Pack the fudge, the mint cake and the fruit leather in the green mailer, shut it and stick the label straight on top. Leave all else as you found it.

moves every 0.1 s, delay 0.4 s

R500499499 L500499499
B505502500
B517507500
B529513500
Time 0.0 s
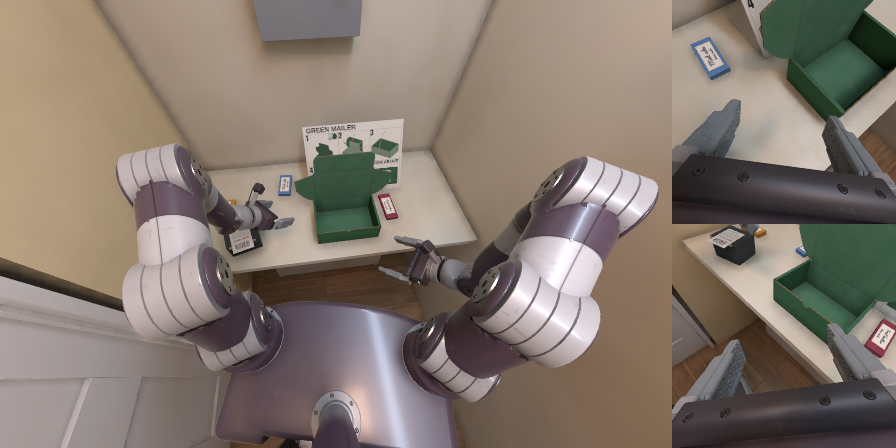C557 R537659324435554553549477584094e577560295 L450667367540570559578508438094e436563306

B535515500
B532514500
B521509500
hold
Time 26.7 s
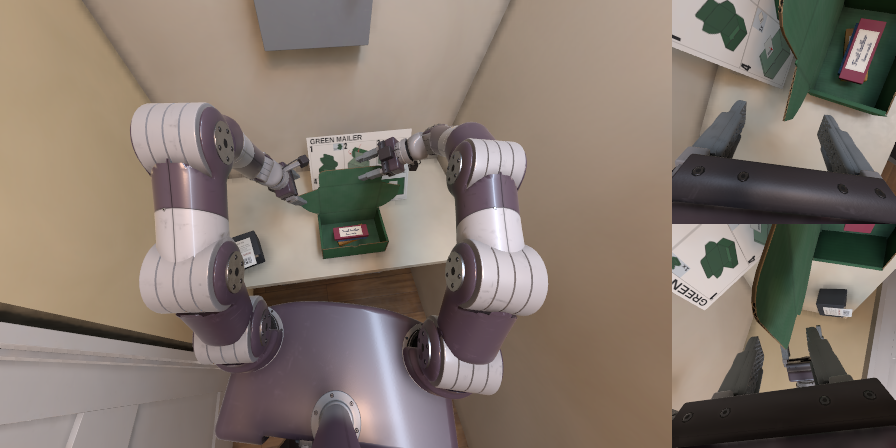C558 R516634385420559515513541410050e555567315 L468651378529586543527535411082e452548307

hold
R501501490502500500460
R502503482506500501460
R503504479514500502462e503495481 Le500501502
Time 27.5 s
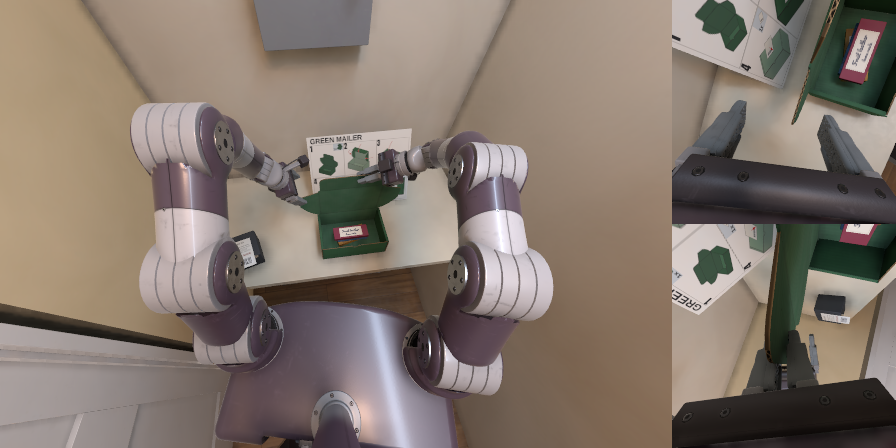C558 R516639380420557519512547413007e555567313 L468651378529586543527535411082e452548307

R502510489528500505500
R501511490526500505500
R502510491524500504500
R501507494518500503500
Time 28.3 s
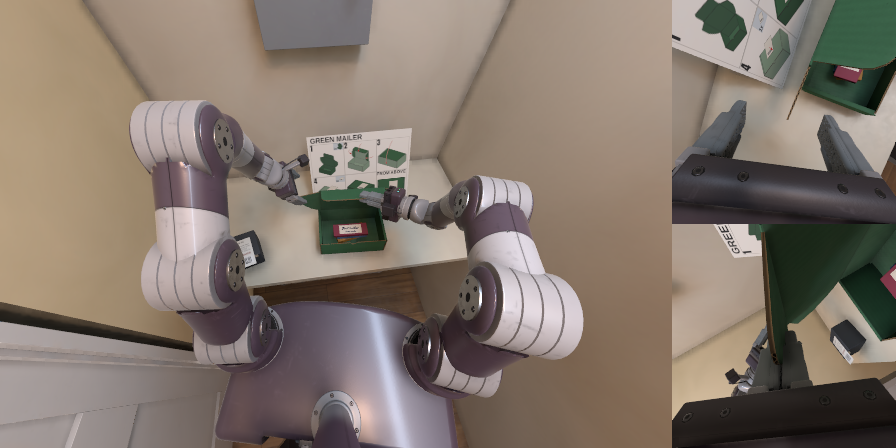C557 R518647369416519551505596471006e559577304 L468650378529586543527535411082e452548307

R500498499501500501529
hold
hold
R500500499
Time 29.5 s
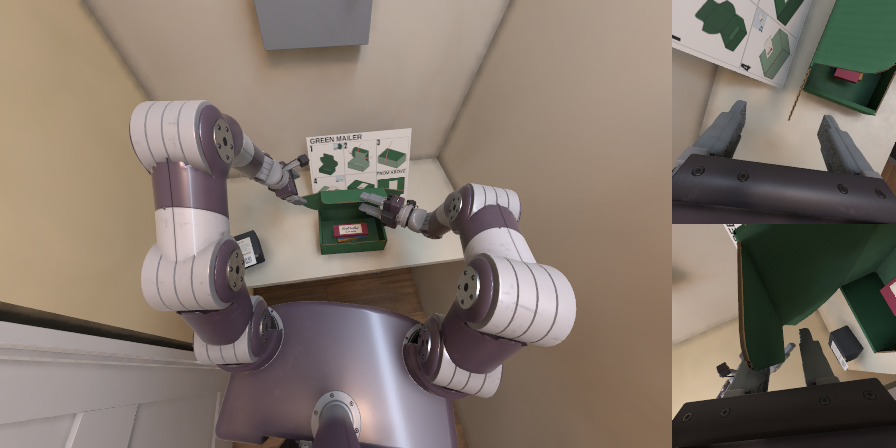C557 R518653368415515551503597477036e560582307 L468650378529586543527535411082e452548308

R500485495
R501470491
R501460489
R501454489
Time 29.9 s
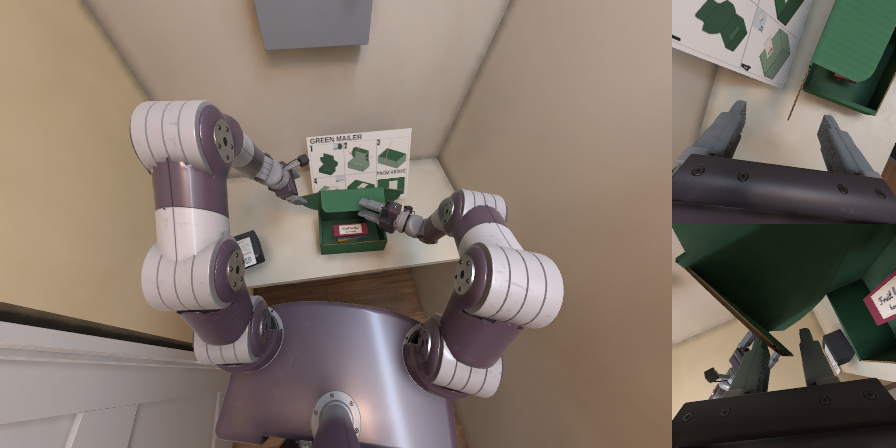C557 R518660369415514551503597477036e561590310 L468650378529586543527535411082e452548307

R503453492498500499500 L500499499
R509459506492502496500
R516468521484505492500
R523480530479508489500
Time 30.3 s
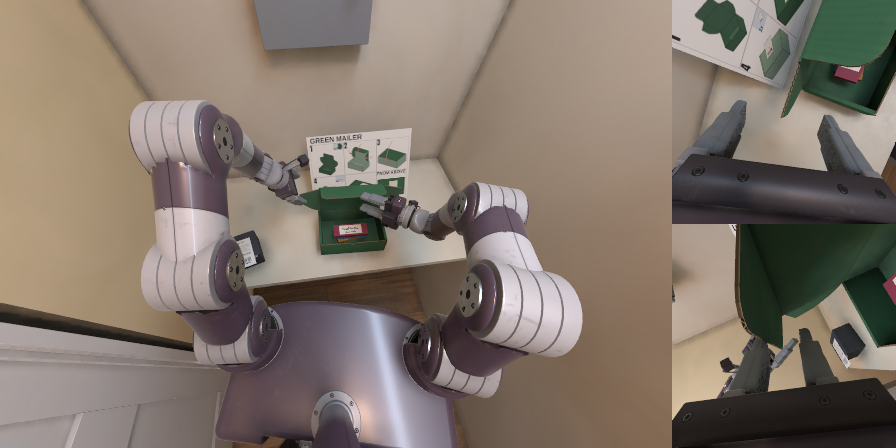C557 R518646365416515552503597477035e560579304 L468650378529586543527535411082e452548307

R529490532477510488500
R534501528476512487500
R536510523476513486500
R536517519477514487500
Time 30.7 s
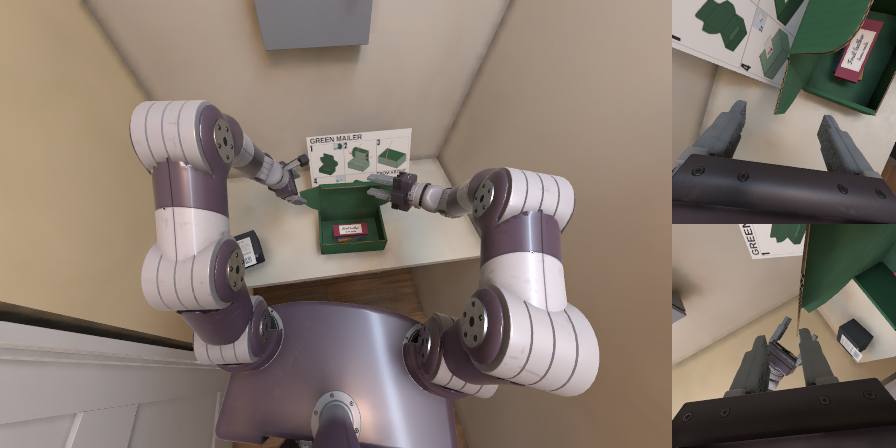C557 R524631371421531552509591460035e558563296 L468650378529586543527535411082e452548308

R535523516477515488500
R531529514478516491500
R526532512481515493500
R518527508485512495500
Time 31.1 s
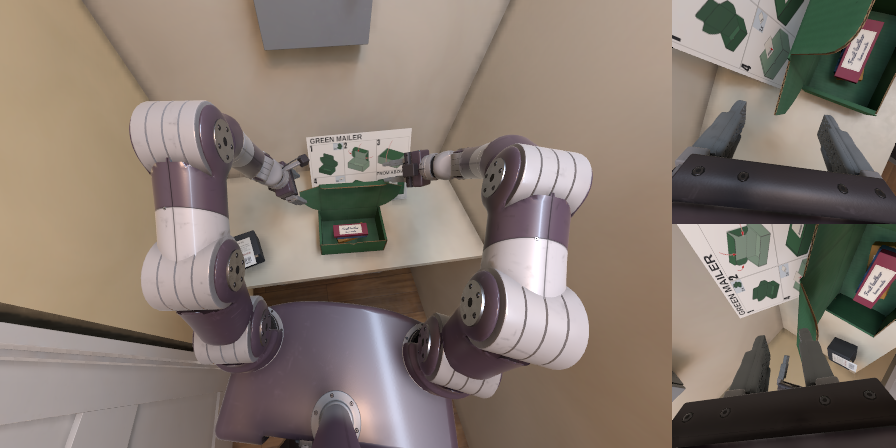C557 R538633383439563548514568429035e559557299 L468650378529586543527535411082e452548307

R511519505490508496500
R505509501495504498500
hold
R500500498
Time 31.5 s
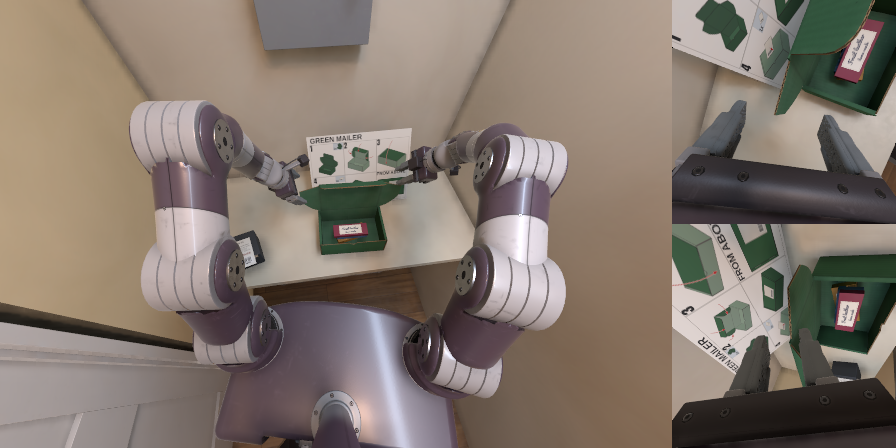C558 R551645389456582536503542409035e561561309 L468650378529586543528535411082e452548307

hold
R500501499501501500511 L501500500501501500464
R502505497502503500500 L504503506502503500500
R504511496503505500500 L507507512504505501500
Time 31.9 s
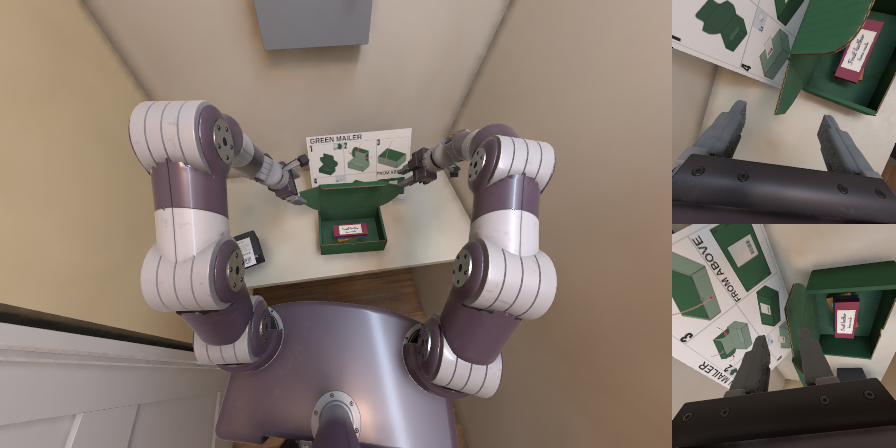C558 R553649390460586533499535406035e562564313 L468650378529586543527535411082e452548307

R501520500503504500500 L507517512503504501500
R497527503 L506526509501502500500
R495525504 L504525506
R496517504 L502518504
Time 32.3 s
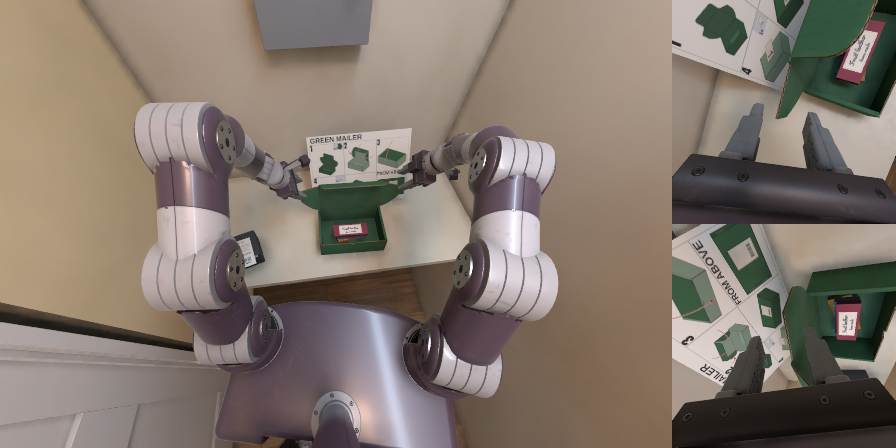C557 R554651390461585536496537407046e562564312 L469651380530585544525537411046e452549308

R498508501 L501508501
R499501498
hold
hold
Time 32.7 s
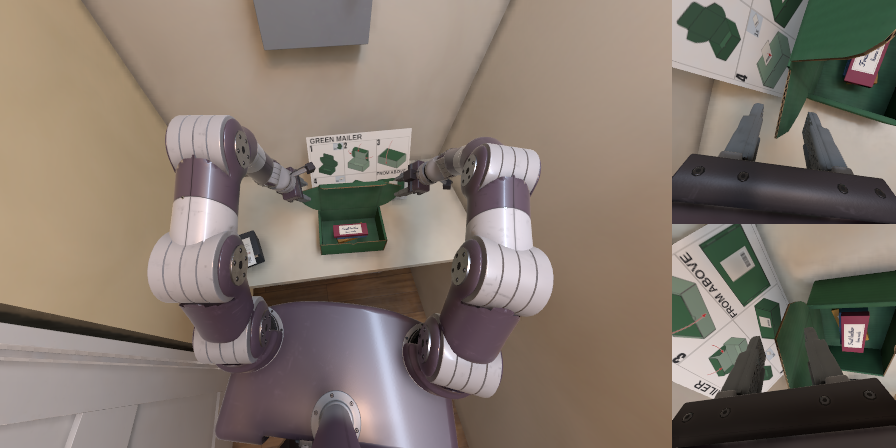C558 R553662391462584538494539408046e562571315 L471662384531584544522539410046e453558315

hold
hold
R500499500
R499499500 L499499499
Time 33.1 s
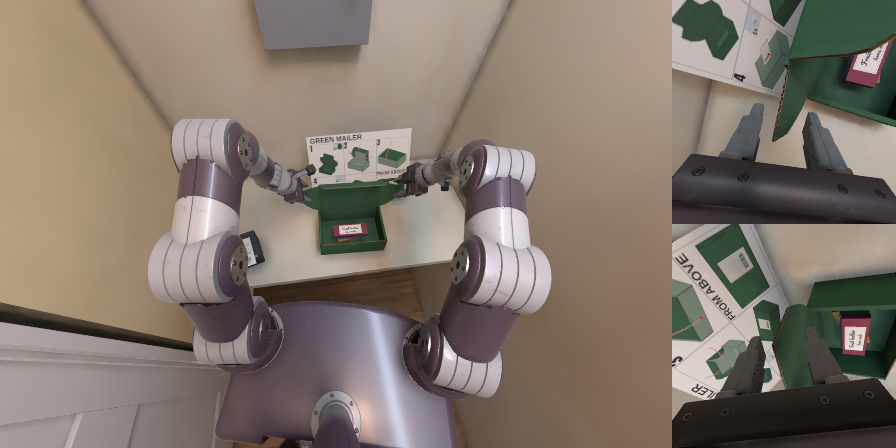C557 R553663391462584538493539408046e562571316 L472662384531584544522539411046e453559316

hold
hold
hold
R500499499500500500476 L500500499500500500476
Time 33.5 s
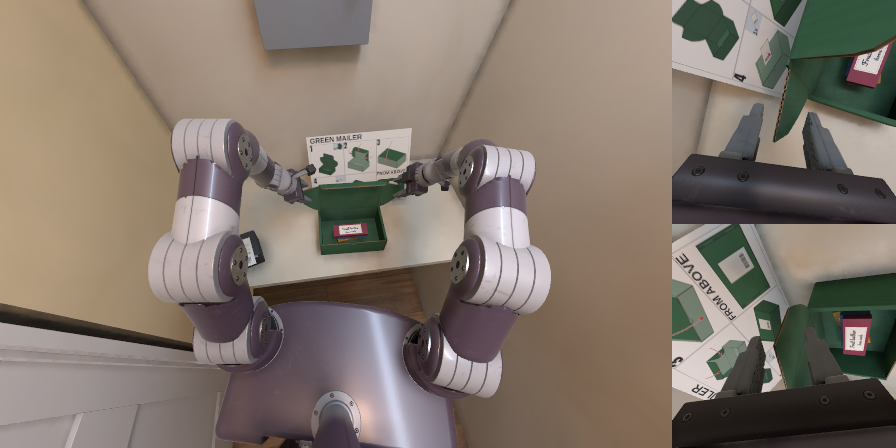C558 R553663392462584538493539408046e562571316 L472663384531584544522539411046e453559315

hold
L500499499
hold
R500499498499503502500 L500499498499497498500
R499499497496508504500 L501499497497492495500
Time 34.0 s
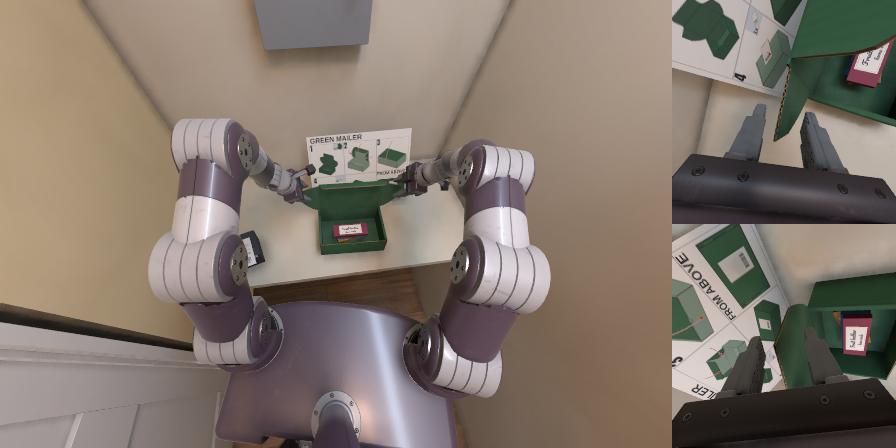C558 R552663392462584538493539408031e562571316 L471663385531584544522539411022e453559316

R499499496493513507500 L502499497495487492500
R498499495490518510500 L502500495492482488500
R498500495488522512500 L502500495491478486500
R498500495488524513500 L503500495490476485500
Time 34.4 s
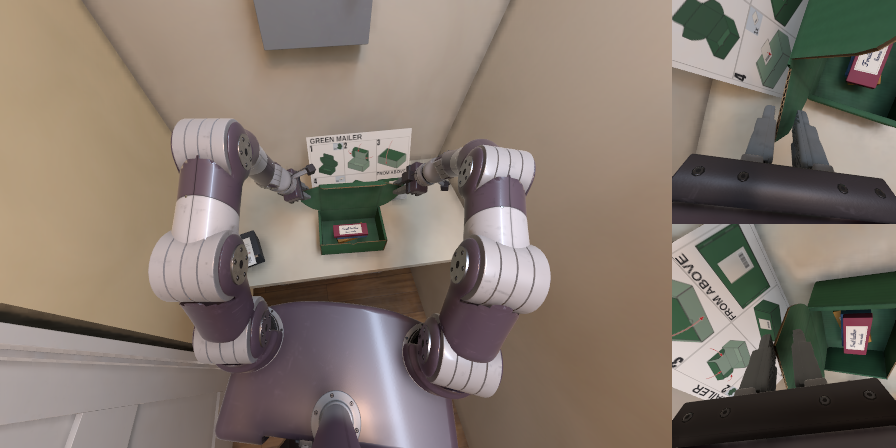C558 R552663392462584538491538408022e562571316 L471663385531584544524538411022e453559316

R498499493487524514500 L503499494489476484500
R497498492486523514500 L503499492489477484497
R497498490486522514500 L504499491489478483508
R496498489485522515500 L504498491489477483500
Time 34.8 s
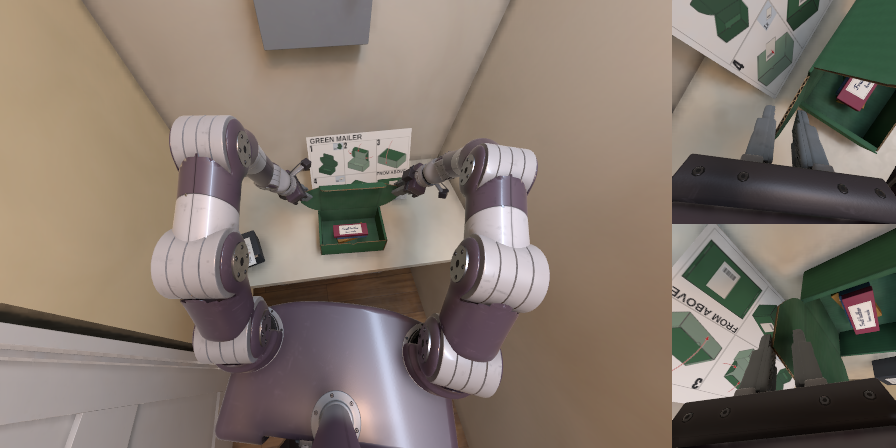C558 R552663390460584537463522410022e562570317 L472663383533584543552522417023e453558316

R495497488485521516497 L506498489488478482500
R493497486484520517508 L509498487487480481500
R489498483484519518500 L513499484487482479500
R484499479485517520500 L519500481489483477500
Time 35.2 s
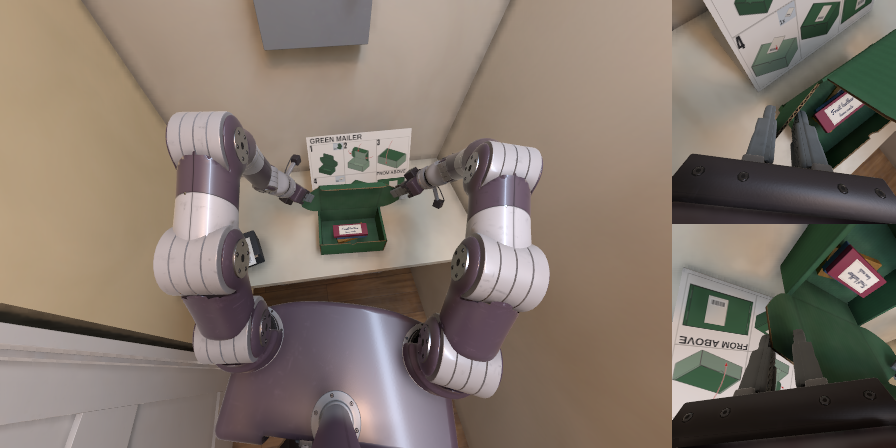C558 R551663387455582535431493427023e563569316 L474662381539582542579493440022e451557317

R481500480485515522500 L522501483489484477500
R480501484484515522500 L523501488488485477500
R484505484490510517500 L519506487493491482500
R491513480503501509500 L513514481505500492500
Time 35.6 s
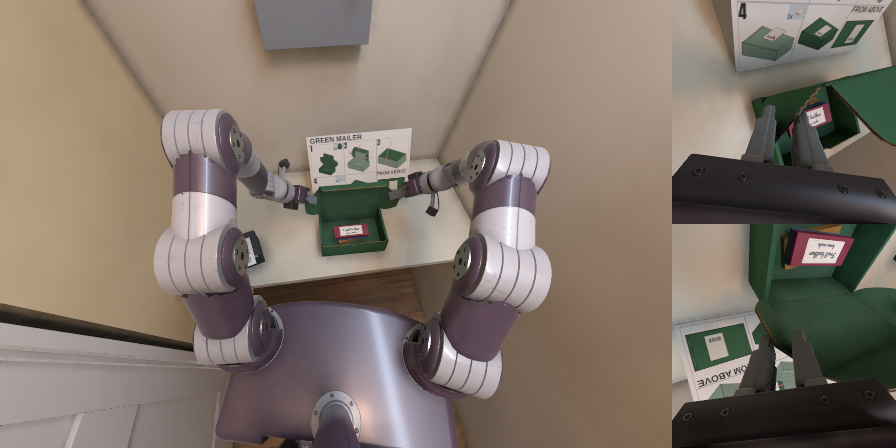C558 R547662380444576531419456461023e566569315 L479662374551576540586456475022e450557317

R496520477513495503500 L507521477513505499500
R499524478516494500500 L504525478515506502500
R500527481515496499490 L503528482515505503500
R500529484513498499500 L502531485513503503500
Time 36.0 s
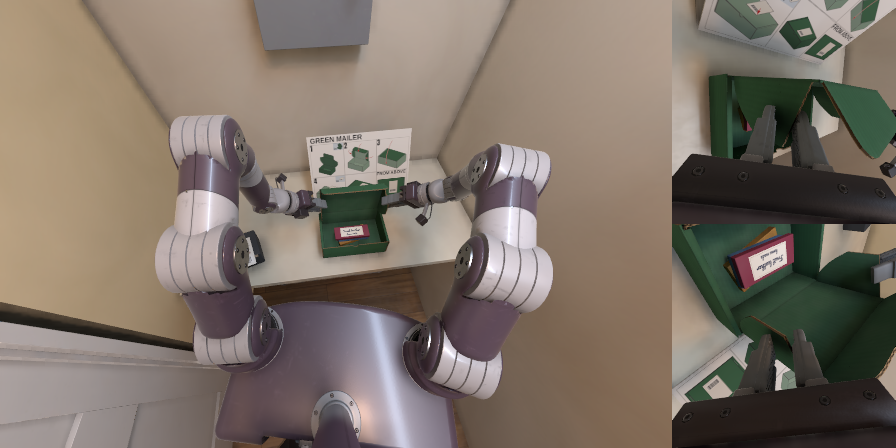C557 R540664373429563531430430482023e568572316 L487663369565564542572431494023e450562320

R500526489511499500503 L501528488510501502500
R500515493 L500517493506500501500
hold
hold
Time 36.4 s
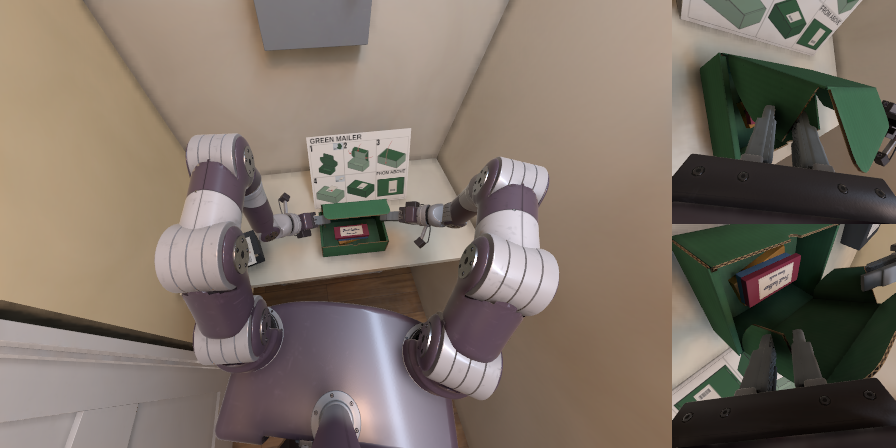C557 R539673365426556538433435464019e571578317 L489672361567555550572435476023e450571324

R499500498500500500500
R499505498502500500500 L499505498502500500500
R498509497503500500500 L499509497503500500500
R498506498 L499508498502500501500
